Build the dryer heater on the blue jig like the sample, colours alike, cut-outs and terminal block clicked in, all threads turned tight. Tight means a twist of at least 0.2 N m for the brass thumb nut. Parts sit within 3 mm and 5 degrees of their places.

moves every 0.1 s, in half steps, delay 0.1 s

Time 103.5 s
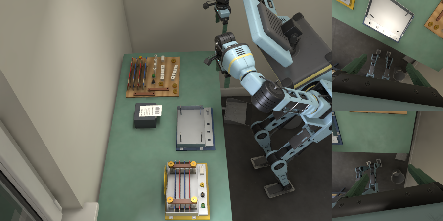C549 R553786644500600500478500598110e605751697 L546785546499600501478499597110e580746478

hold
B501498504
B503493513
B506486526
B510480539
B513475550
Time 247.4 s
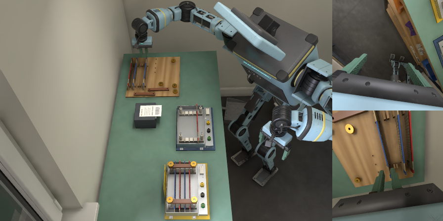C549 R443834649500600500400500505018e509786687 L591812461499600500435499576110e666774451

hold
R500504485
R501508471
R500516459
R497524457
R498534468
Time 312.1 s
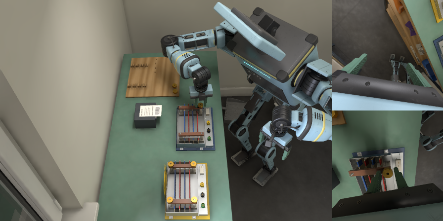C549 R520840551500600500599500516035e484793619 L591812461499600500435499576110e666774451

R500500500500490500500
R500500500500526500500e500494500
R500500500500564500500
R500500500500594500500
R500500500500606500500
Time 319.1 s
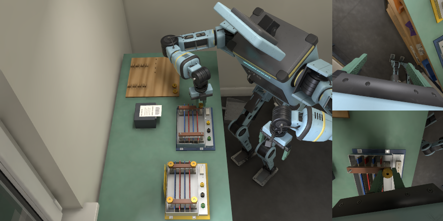C549 R520841551500600500599500514026e484793619 L591812461499600500435499576110e666774451

R500498500498606500500
R500498500498608500500
R500498500500608500500e500498498
R500498500500606500500
R500498500498606500500
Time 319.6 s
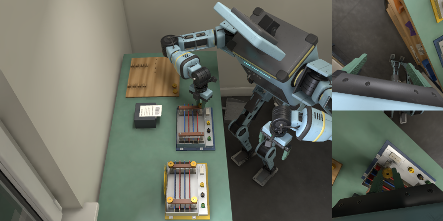C549 R520841551500600500567500426026e484793619 L591812461499600500435499576110e666774451

R500498500498608500500
R500498500498608500500e500496500
R500498500498608500500
R500496498498608500500
R500496498498608500500
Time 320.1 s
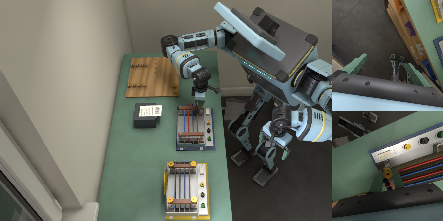C549 R520841552500600500474500404026e484793619 L591812461499600500435499576110e666774451

R501496498498608500500e499496502
R500496498498608500500
R500496498498608500500
R500496498496608501500
R500496498496608501500e499496504
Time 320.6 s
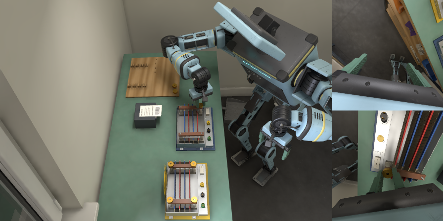C549 R520841552501600501405501470026e484794618 L591812461499600500435499576110e666774451

R500496498498608500500
R500496498498608500500
R500496498498608500500
R500494498498606500500e500494500
R500494498498606500500
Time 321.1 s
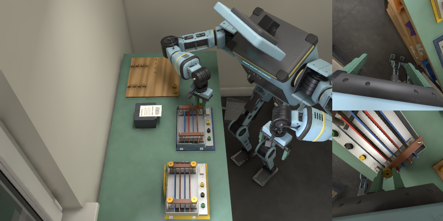C549 R520841552501600500424500564026e484794619 L591812461499600500435499576110e666774451

R500494498498608500500
R500494498498608500500
R500494498498610500500e499494502
R500494498498612500500
R500494498499612502500
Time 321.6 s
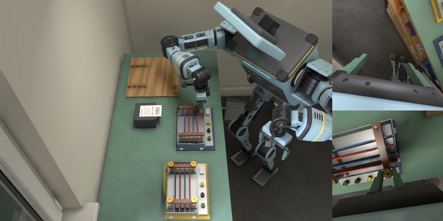C549 R520841552501600500514500599026e484794619 L591812461499600500435499576110e666774451

R500494498499604502500
R500494498498566500500
R500494498498524500500
hold
hold
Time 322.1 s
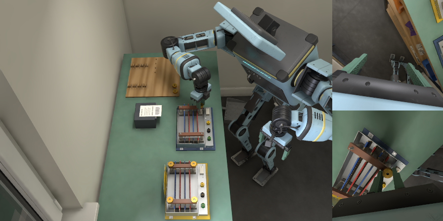C549 R520841551501600500568499573026e484795618 L591812461499600500435499576110e666774451

R500494500498482500510e500490500
R500494500498462500509
R500494500500432500500
R500500500500408502500
R500502500500396500500e500496500
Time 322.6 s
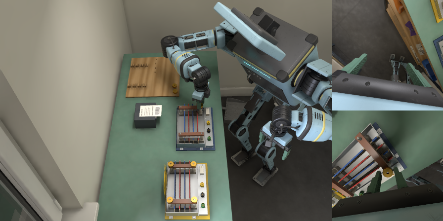C549 R520840551500600500537500593035e484794618 L592812461499600500435499576110e666774451

R500502500502396500500
R498502500502396500500
R500502500500394500500
R500500500500394500500e500496500
R500500500500396502500
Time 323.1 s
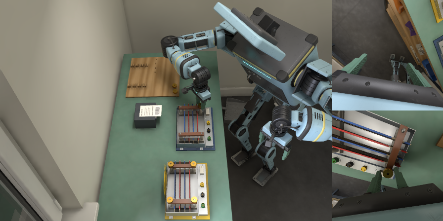C549 R520840551501600500443501582035e484794619 L591812461499600500435499576110e666774451

R500500500500396502500
R500502502502394500500
R500500502502394500500e500496500
R500500500500396500500
R500500500500396500500
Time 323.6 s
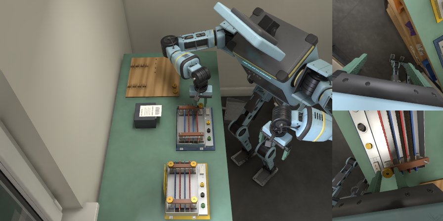C549 R520840551500600500400500499035e484794619 L591812461499600500435499576110e666774451

R500502500500394500500
R500500500500394502500e500494500
R500500500500396502500
R500500500500396500500
R500502500502394500500
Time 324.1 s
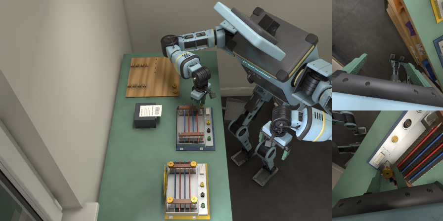C549 R520840551500600500445500417035e484793619 L591812461499600500435499576110e666773451

R500500500502394501500e498494500
R500500500500394500500
R500500500500396500500
R500500500500396500500
R500500500500394500500
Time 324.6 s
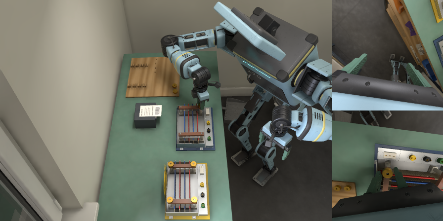C549 R520841552500600500538500408035e484793619 L591812461499600500435499576110e666774451

R500500500500394500500e500494500
R500500500500396502500
R500500500500396502500
R500500500502394500500
R500500500502400500500
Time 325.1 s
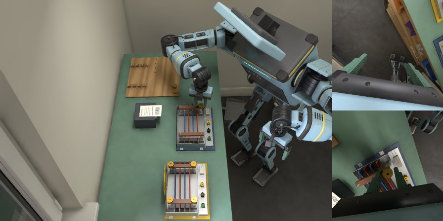C549 R520841552500600500598500481035e484793619 L592812461499600500435499576110e666774451

R500500500500422500500e500494500
R500502500500450500465
R500500500500490500500
R500500500500526500500
R500500498500564500500
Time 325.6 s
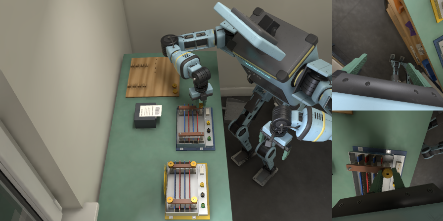C549 R520841552500600500597500525026e484792619 L591812461499600500435499576110e666774451

R500500498498594500500
R500500500498606500500e499498504
R500500500498608500500
R500498500500608500500
R500498500500608498500
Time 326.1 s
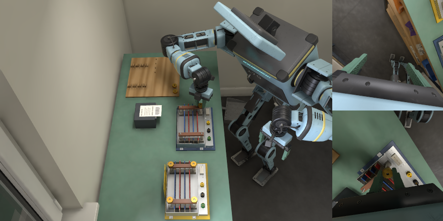C549 R520841552500600500581500441026e484793619 L591812461499600500435499576110e666773451

R500498498498608499500e500498500
R500498498498608500500
R500498498498608500500
R500498498498608500500e500498500
R500498498498608500500
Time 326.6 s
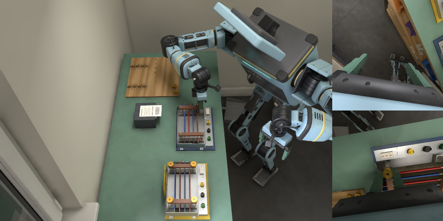C549 R520841552500600500494500400026e484793619 L591812461499600500435499576110e666774451

R500498498498608500500
R500498498498608500500
R500498498498606500500e500496500
R500496498498606500500
R500496498498608500500
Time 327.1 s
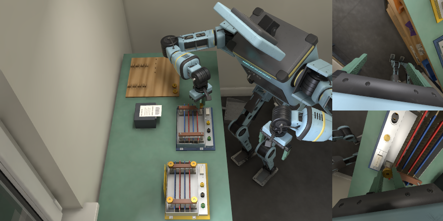C549 R520841552501600501413501451026e484794618 L591812461499600500435499576110e666774451

R500496498498608500500
R500496498499608502500e500496500
R500496498499608502500
R500496498498608500500
R500496498498608500500e500496500
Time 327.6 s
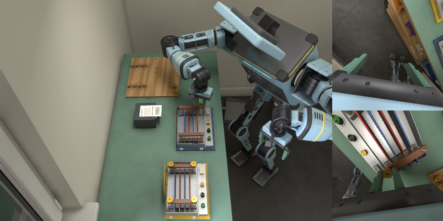C549 R520841552501600500412500547026e484794619 L591812461499600500435499576110e666773451

R500496498498608500500
R500496498498608500500
R500496498498608500500
R500496498498610500500e500496500
R500496498498610500500
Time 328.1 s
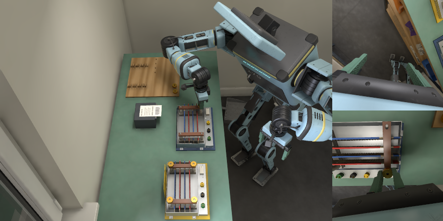C549 R520841552501600500493500600026e484795619 L591812461499600500435499576110e666773451

R500494498498610500500
R500494498499604502500
R500494498499566502500
R500494498498524500500
R500494498498504500500
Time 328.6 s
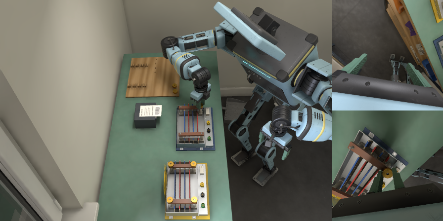C549 R520841552500600501567499574026e484795618 L591812461499600500435499576110e666773451

hold
R500494498498496500510
R500494498498482500509e499490502
R500498502500464500500
R500502502500434500500
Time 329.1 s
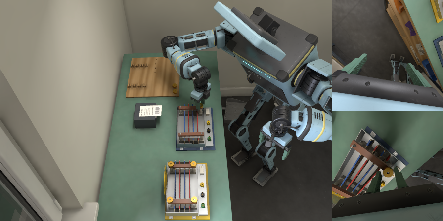C549 R520840551500600500561500579035e484794618 L592812461499600500435499576110e666774451

R500502500500408500500
R500502500502398501500
R500502500502396501500e500494498
R500500500500394500500
R500500500500394500500
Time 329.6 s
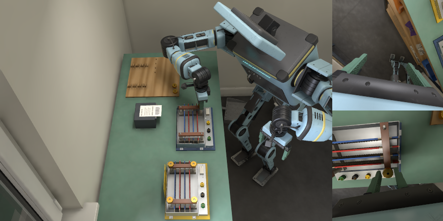C549 R520840551500600500479500598035e484794618 L591812461499600500435499576110e666774451

R500502502502396500500
R500500500502396500500e500496498
R500500500500396500500
R500500500500394502500
R500500500500394502500
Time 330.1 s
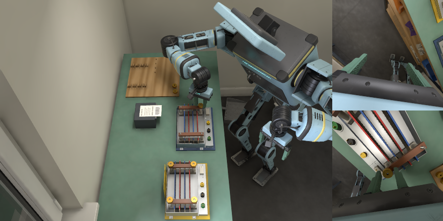C549 R520840551500600500407500537035e484794619 L592812461499600500435499576110e666774451

R500500500500396500500e501494498
R500500500502396500500
R500500500502394500500
R500502500500394500500
R500502500500396500500e499496504
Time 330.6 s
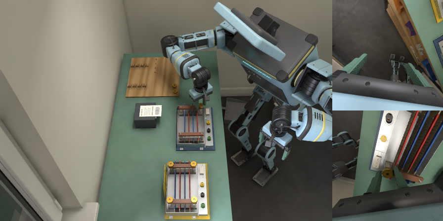C549 R520840551501600500418501443035e484793618 L591812461499600500435499576110e666774451

R500500500500396502500
R500498500500396502500
R500500500500394500500
R500500500502394500500
R500502500502396500500e500494498
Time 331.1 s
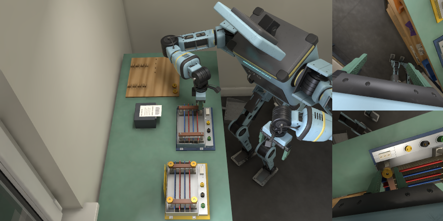C549 R520841551500600500501500400035e484793619 L591812461499600500435499576110e666773451

R500500500500396500500
R500500500500396500500
R500500500500394500500
R500500500500394500500
R500500500500396500500e500494500
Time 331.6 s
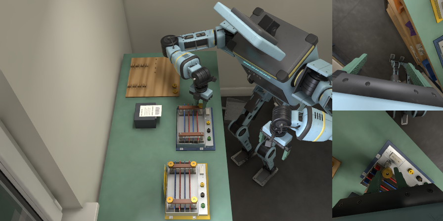C549 R520841551500600500583500445035e484793619 L591812461499600500435499576110e666774451

R500502500500396500500
R500500500500400500500
R500500500500422502500
R500500500500450502465
R500500500500490500500
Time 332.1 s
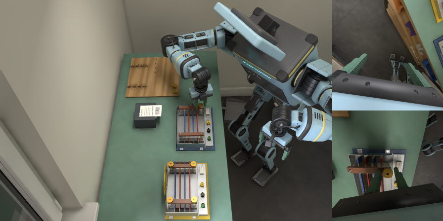C549 R520841551500600500597500525034e484793619 L591812461499600500435499576110e666774451

R500500500500526498500
R500500500500564498500e501494498
R500500500500594500500
R500500500500606500500
R500500500500606500500
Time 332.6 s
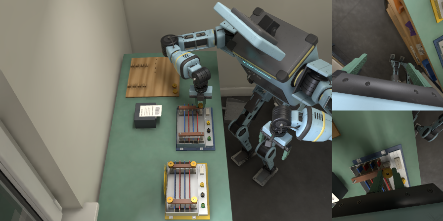C549 R520841551500600500597500477026e484792619 L591812461499600500435499576110e666774451

R500500500498608500500e501498498
R500498500498608500500
R500498500498608500500
R500498500498608499500
R500498500498608499500e500496502
